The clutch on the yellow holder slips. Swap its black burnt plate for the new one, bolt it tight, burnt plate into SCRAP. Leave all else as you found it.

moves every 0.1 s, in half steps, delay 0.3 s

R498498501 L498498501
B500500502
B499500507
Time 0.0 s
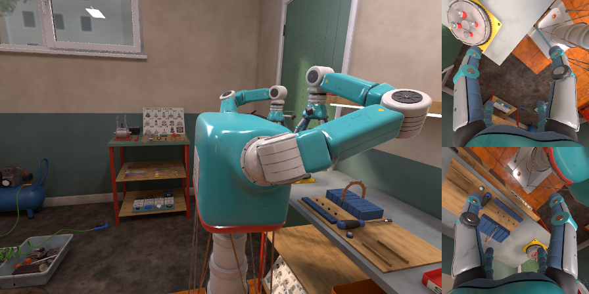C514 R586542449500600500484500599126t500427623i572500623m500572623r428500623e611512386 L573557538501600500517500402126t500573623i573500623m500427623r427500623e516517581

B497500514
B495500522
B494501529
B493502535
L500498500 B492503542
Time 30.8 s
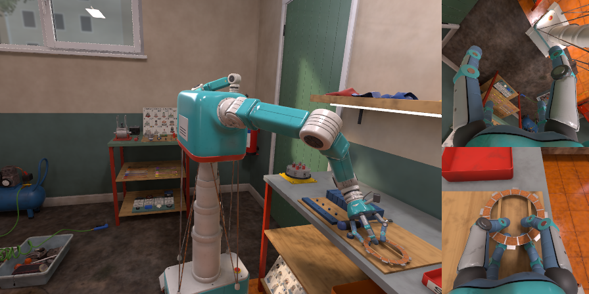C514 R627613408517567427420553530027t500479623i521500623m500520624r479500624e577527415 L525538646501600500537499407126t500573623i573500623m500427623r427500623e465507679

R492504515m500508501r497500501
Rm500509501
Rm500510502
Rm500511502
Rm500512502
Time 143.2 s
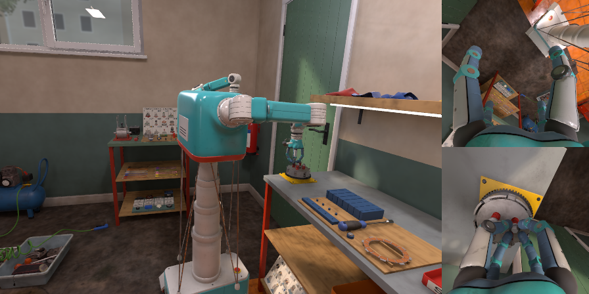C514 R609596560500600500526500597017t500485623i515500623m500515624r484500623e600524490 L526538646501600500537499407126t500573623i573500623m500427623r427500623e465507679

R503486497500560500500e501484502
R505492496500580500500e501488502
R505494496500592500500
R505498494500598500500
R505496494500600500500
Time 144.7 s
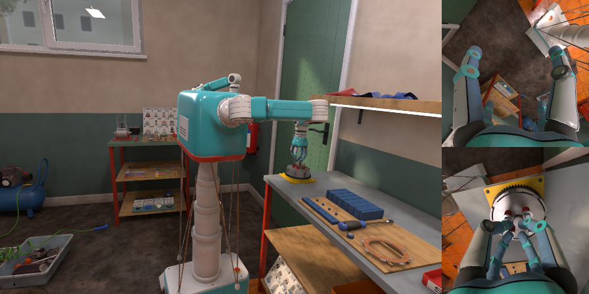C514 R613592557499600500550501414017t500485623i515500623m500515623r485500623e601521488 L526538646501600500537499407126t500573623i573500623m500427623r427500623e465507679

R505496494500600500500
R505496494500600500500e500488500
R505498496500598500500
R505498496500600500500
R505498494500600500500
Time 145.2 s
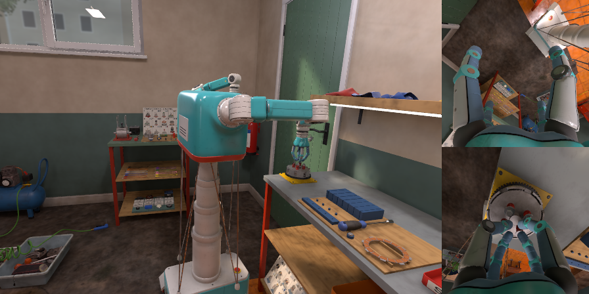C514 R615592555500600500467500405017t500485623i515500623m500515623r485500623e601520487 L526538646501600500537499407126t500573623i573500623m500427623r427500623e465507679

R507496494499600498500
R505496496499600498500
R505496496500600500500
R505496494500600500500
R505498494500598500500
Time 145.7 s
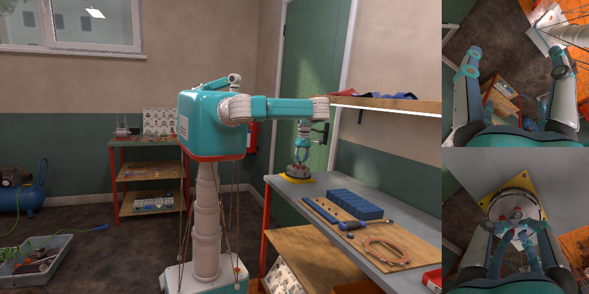C514 R617592554500600500404500472017t500485623i515500623m500515623r485500623e601519487 L526538645501600500537499407126t500573623i573500623m500427623r427500623e465507679

R505498494500600500500
R505498496500600500500
R505498496500598500500
R505498496500596500500
R505502496500584500500
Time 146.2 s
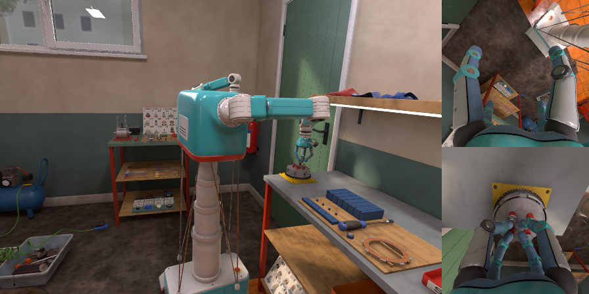C514 R619592553500600500422500562017t500485623i515500623m500515623r485500623e601518487 L526538646501600500537499407126t500573623i573500623m500427623r427500623e465507679

R503510497500566500500
R499516496500542500500
R499518498500522500500
R499510498
hold
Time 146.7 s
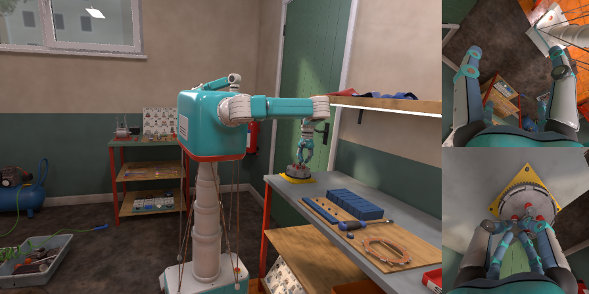C514 R620594552500600500486500599017t500485623i515500623m500515623r485500623e601519487 L526538646501600500537499407126t500573623i573500623m500427623r427500623e465507679

hold
hold
R498502501t500504501i496500500m500496500r504500500
R498504501500494500500
R500502500500454500500t500502500i498500500m500498499r502500499
R498500499500412500500t500504497i492500496m500491495r509500495
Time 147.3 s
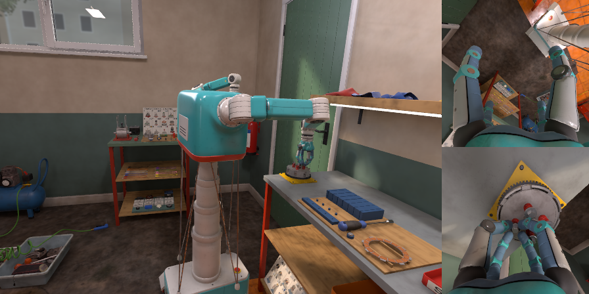C514 R620596552500600500492500600016t500485623i515500623m500515623r485500623e601520487 L526538646501600500537499407126t500573623i573500623m500427623r427500623e465507679

R498502499500396500500
R498500499500392500500t500506497i491500496m500491496r509500496
R498502499500390500500i491500496m500491496r510500496
R499502498500390500500t500506497i490500495m500490495r511500495
R498502499500388500500t500507496i489500494m500488494r512500494
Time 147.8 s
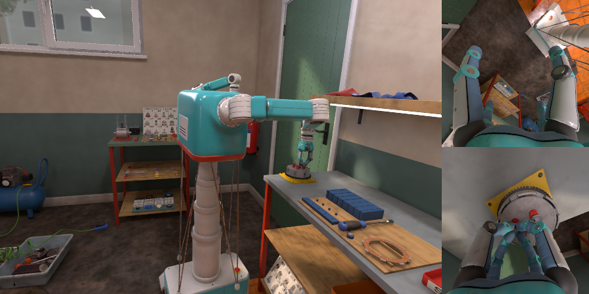C514 R620597552500600500427500568008t500489622i511500622m500510622r489500622e601521487 L525538646501600500537499407126t500573623i573500623m500427623r427500623e465507679

R498502499500390500500t500508496i487500493m500487493r514500493
R499502498500390500500i486500492m500486492r515500492
R499502498500390500500t500509495i485500491m500485491r516500491
R498502499500390500500t500510494i484500490m500483490r517500490
R498502499500390500500t500511494i483500490m500482490r518500489
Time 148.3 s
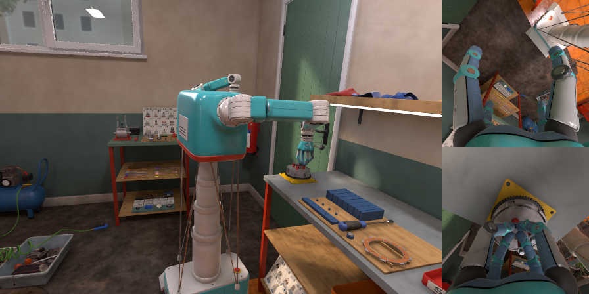C514 R620597552500600500402500481007t500489622i511500622m500510622r489500622e601522486 L525538645501600500537499407126t500573623i573500623m500427623r427500623e465507679

R498502501500392500500t500512493i481500488m500481488r519500488
R498502501500390500500i480500488m500480488r521500487
R498502501500390500500t500513492i479500486m500479486r522500486
R498504501500390500500i478500485m500478485r523500485
R498504501500388500500t500514491i477500484m500477484r524500484
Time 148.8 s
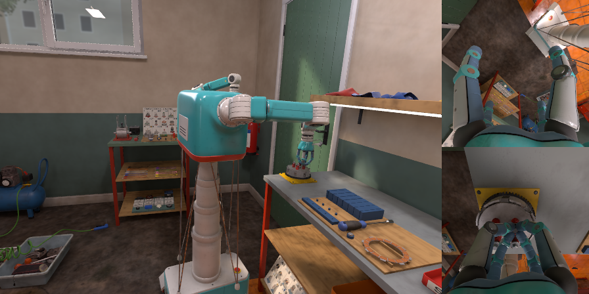C514 R620597552499600500476500403006t500490622i511500622m500510622r489500623e601523486 L525538645501600500537499407126t500573623i573500623m500427623r427500623e465507679

R496504501502390499500t500515490i476500483m500476483r525500483
R496504499502390499500
R496504499501390502500
R496504501501390502500t500516490i475500482m500475482r526500482
R496502501501390502500i474500482m500474481r527500481
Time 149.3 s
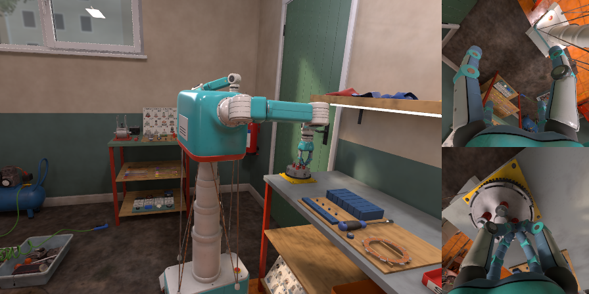C514 R621597552500600500563500423006t500490622i511500622m500510622r489500623e601524485 L525538645501600500537499407126t500573623i573500623m500427623r427500623e465507679

R496504499500390500500
R496504499500390500500
R496504499501390502500
R496504499499390502500
R496504499499390502500t500515490i475500482m500475482r526500482
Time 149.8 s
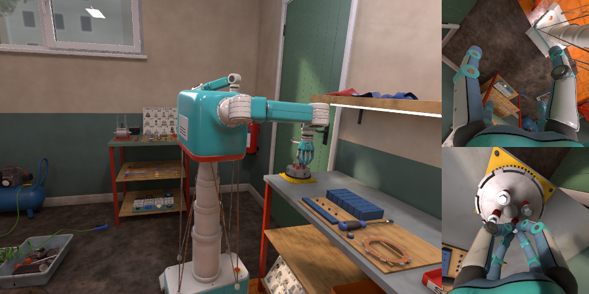C514 R621597552501600500597499525006t500491621i510500622m500510622r489500623e601524486 L525538646501600500537499407126t500573623i573500623m500427623r427500623e465507679

R496504499500398500500
R497504497500436500500t500515491i476500483m500476483r525500483
R497504497499476502500
hold
hold
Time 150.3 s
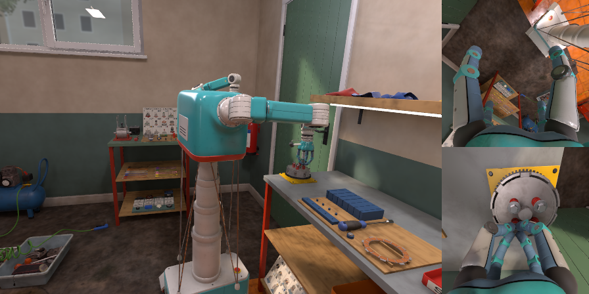C514 R621597552501600500544499590006t500490621i510500622m500510622r489500623e601525485 L525538645501600500537499407126t500573623i573500623m500427623r427500623e465507679

R497502497t500514491i477500484m500477484r524500483
R498498499t500510494i483500489m500482489r518500489
R498496499t500502498i494500496m500495496r506500496
R498496499500508500500t500496501i503500500m500504500r497500500
R498494499500546500500t500495502i505500501m500505501r496500501
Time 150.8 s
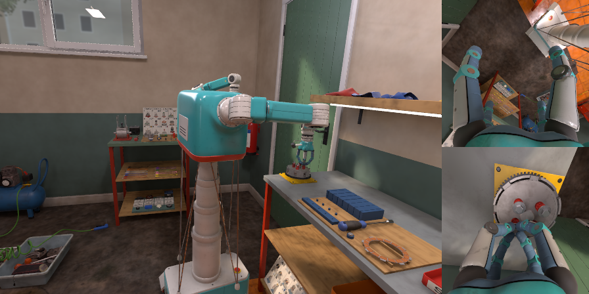C514 R620596552500600500540500592006t500490622i510500623m500510622r489500623e601525485 L526538646501600500537499407126t500573623i573500623m500427623r427500623e465507679

R498494499500586500500i505500501m500505501r495500501e501490504
R498496499500604500500t500498501m500503501
R499498498500608500500i501500500r499500500
R500496500500608500500
R500496500500610500500
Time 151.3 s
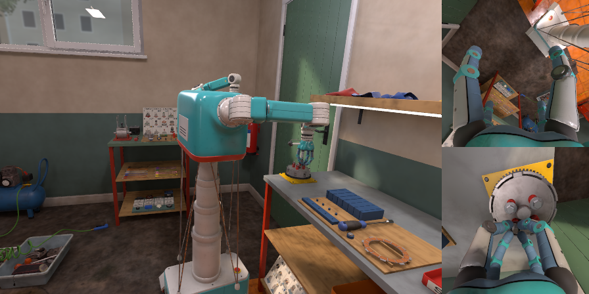C514 R620596552500600500582500558016t500485624i515500623m500515623r485500623e601523486 L526538646501600500537499407126t500573623i573500623m500427623r427500623e465507679

R498498501500610500500
R498498499500608500500
R498498499500608500500
R499496498500608500500
R498496501500608500500
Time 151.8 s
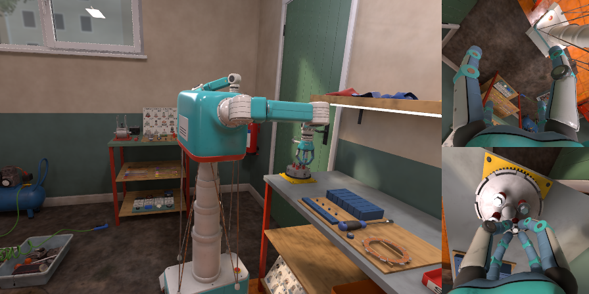C514 R620596552499600500591501459016t500485624i515500623m500515623r485500623e601523486 L526538646501600500537499407126t500573623i573500623m500427623r427500623e465507679

R498498501499608498500
R498498499499610498500
R499498498500610500500
R499498498500608500500e500490506
R498498501500608500500
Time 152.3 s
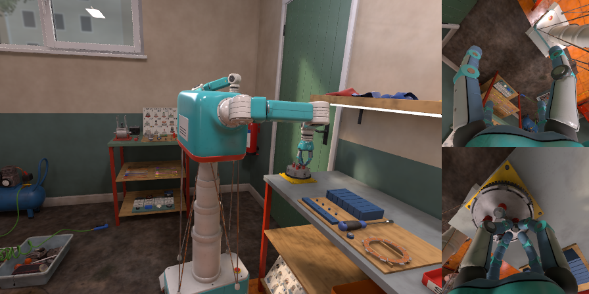C514 R620596552500600500501500400016t500485624i515500623m500515623r485500623e601523486 L526538646501600500537499407126t500573623i573500623m500427623r427500623e465507679

R498496501500608500500
R498498499500608500500
R500496500500610500500
R500496500500610500500
R498496499500608500500
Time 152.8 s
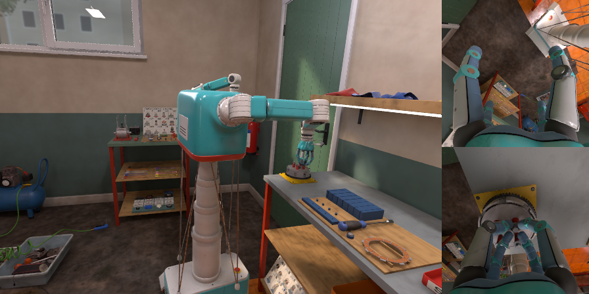C514 R620596552500600500414500448016t500485624i515500623m500515623r485500623e601521486 L526538646501600500537499407126t500573623i573500623m500427623r427500623e465507679

R498498499500608500500
R500498500500608500500
R498498501500608500500
R498496499500608500500
R499496498500608500500
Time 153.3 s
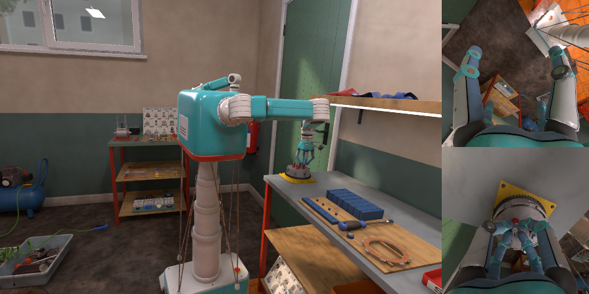C514 R620596552500600500407500538016t500485624i515500623m500515623r485500623e601520486 L526538645501600500537499407126t500573623i573500623m500427623r427500623e465507679

R500498500500608500500e499490504
R498498501500602500500
R498496501498562501500
R499496498500522500500
hold
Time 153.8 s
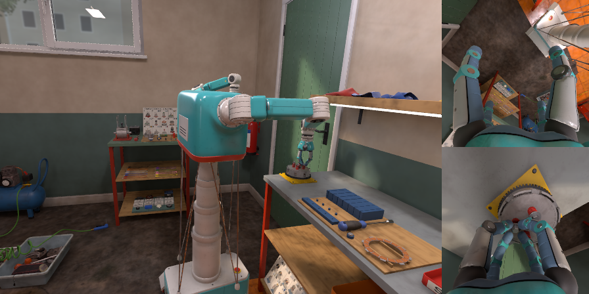C514 R620596552500600500483500599016t500485624i515500623m500515623r485500623e601518487 L526538646501600500537499407126t500573623i573500623m500427623r427500623e465508679

hold
R498502501t500504499i496500500m500496500r504500500
R498504501500492500500t500506497i494500497m500494497r507500497
R498502501500454500500t500516491i479500487m500479487r521500487
R498500499500414500500t500503499i495500498m500495498r505500498
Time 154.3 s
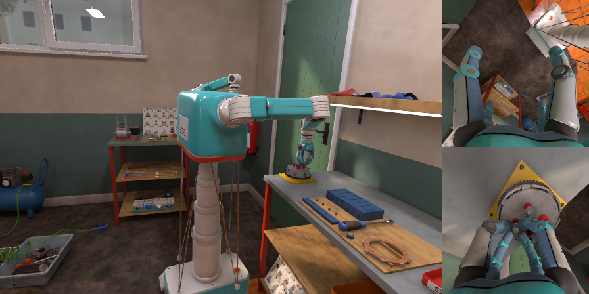C514 R620597552500600500492500600015t500486624i515500623m500515623r486500623e601518487 L526538646501600500537499407126t500573623i573500623m500427623r427500623e465508679

R498500499500394500500t500504499i493500497m500493497r507500497
R498500499500390500500t500504498i492500496m500492496r508500496
R498502499500390500500t500505497i491500495m500490495r510500495
R498502499498390501500t500506496i489500494m500489494r511500494
R498502499498392501500t500507496m500488493r512500493
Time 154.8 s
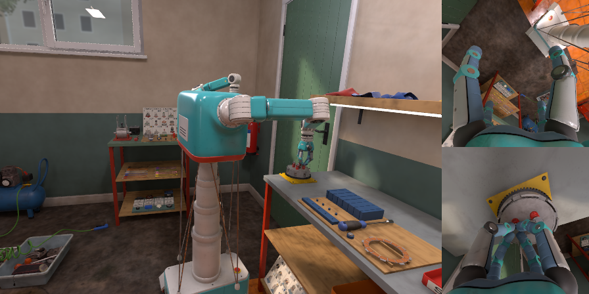C514 R620597552500600500426500568007t500490622i511500622m500511622r489500622e601520487 L526538645501600500537499407126t500573623i573500623m500427623r427500623e465508679

R498502499500390500500t500508496i487500493m500487493r514500493
R498502499500390500500i486500492m500486492r515500492
R498502499500390500500t500510495i484500491m500484491r516500491
R498502499500390500500t500510494i483500490m500483490r517500490
R498502499500392500500t500511493i482500489m500482489r518500488
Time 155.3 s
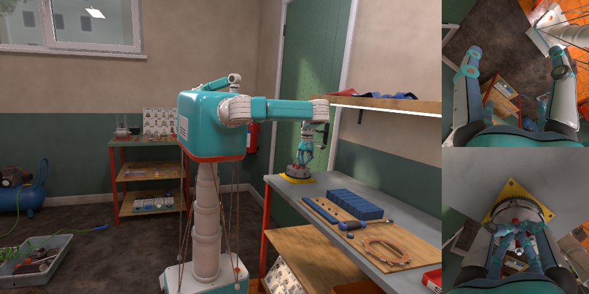C514 R620597552500600500404500472007t500490622i511500622m500511622r489500622e601521486 L525538645501600500537499407126t500573623i573500623m500427623r427500623e465508679

R498502499500390500500t500512493i481500488m500481488r519500488
R498502499500390500500t500512492i480500487m500480487r520500486
R498502499500390500500t500513492i479500486m500479486r521500486
R498502501500390500500t500514491i478500485m500478485r522500485
R498502501500390500500t500515491i477500484m500477484r524500484
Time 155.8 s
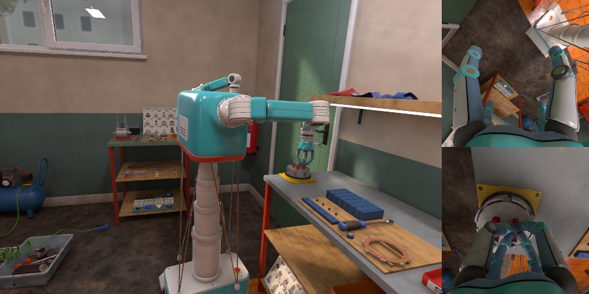C514 R620597552500600500486500401006t500491621i511500622m500511622r489500622e601523486 L525538646501600500537499407126t500573623i573500623m500427623r427500623e465508679

R498502499500390500500t500515490i476500483m500476483r525500483
R498502499500390500500t500516489i475500482m500475482r526500481
R498502499501390502500t500517489i474500481m500474481r526500480
R498502499501390502500t500517488i473500480m500473480r527500479
R498502499500390500500t500518487i472500478m500472478r528500478
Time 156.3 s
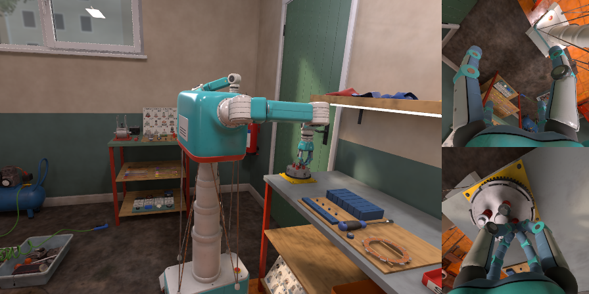C514 R620597552500600500571500430006t500491621i511500622m500511622r489500622e601523486 L526538646501600500537499407126t500573623i573500623m500427623r427500623e465508679

R498502499500392500500t500519486i471500477m500471477r529500476
R498502499501392502500
R498502499499390502500e499498504
R496502499498388501500i470500476m500470476r530500475
R496502499500390500500
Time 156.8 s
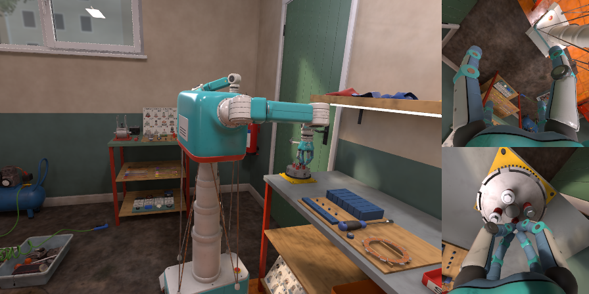C514 R621597552500600500594500535006t500491621i511500622m500511622r489500622e601524485 L526538645501600500537499407126t500573623i573500623m500427623r427500623e465508679

R498502499501398502500
R498502499499436502500
R498502499498476501500
hold
hold
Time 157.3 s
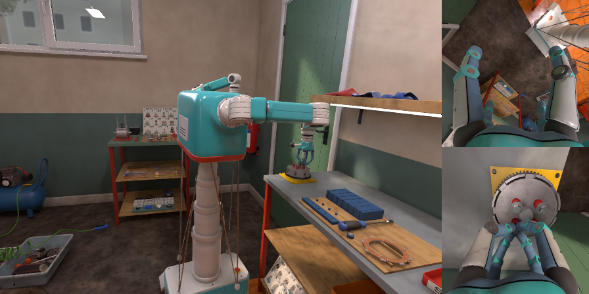C514 R620596552500600500541500591006t500491621i511500622m500511622r489500622e601524485 L526538645501600500537499407126t500573623i573500623m500427623r427500623e465508679

R498500499i471500477r530500476
R498498499t500514491i477500484m500477484r523500484
R498496499t500503498i491500495m500491495r509500495
R498494499500508500500t500495502i502500501m500503501r497500501
R498494499500546500500t500494502i504500501m500504501r496500501
R498494499500588500500t500494501i505500501m500505501r495500501
R498496501500606500500t500497501i503500501
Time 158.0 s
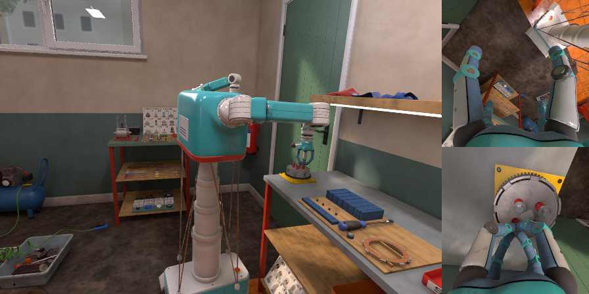C514 R620596552500600500546500589009t500488622i511500622m500511622r489500622e601524485 L526538646501600500537499407126t500573623i573500623m500427623r427500623e465508679

R500498500500608500500t500499500m500501500r499500500
R500498500500608500500t500501500
R498496499500610500500
R498496499500608500500
R499498498500608500500
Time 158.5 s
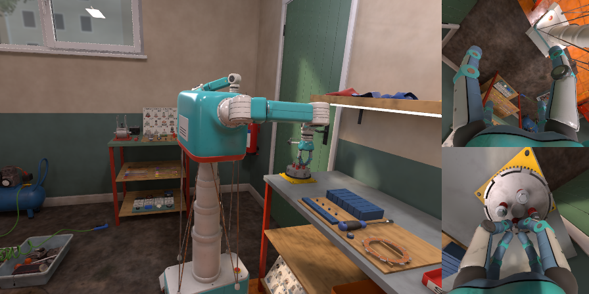C514 R620596552500600500598500520017t500484623i515500623m500515623r485500623e601524485 L526538646501600500537499407126t500573623i573500623m500427623r427500623e465508679

R500498500500608500500e499492504
R498498501500608500500
R498496501500608500500
R498498499500610500500
R499498498500608500500
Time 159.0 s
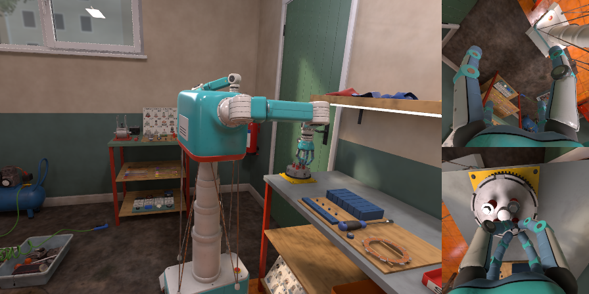C514 R620596552500600500567500426016t500485623i515500623m500515623r485500623e601522486 L526538646501600500537499407126t500573623i573500623m500427623r427500623e465507679

R499498498500608500500
R499496498500608500500
R498496501499610498500
R498498501500610500500
R498498501500608500500
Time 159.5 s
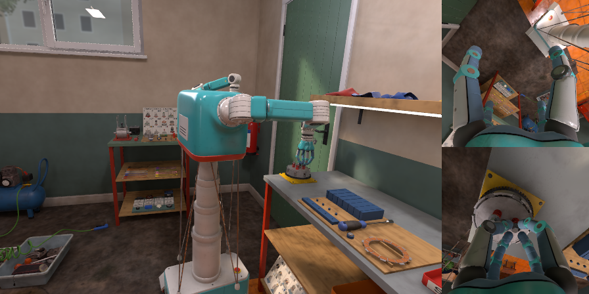C514 R620596552500600500471500404016t500485623i515500623m500515623r485500623e601522486 L526538646501600500537499407126t500573623i573500623m500427623r427500623e465507679

R499496498500608500500e501490502
R498496499500608500500
R498496499500608500500
R498496501500610500500
R500498500500608500500
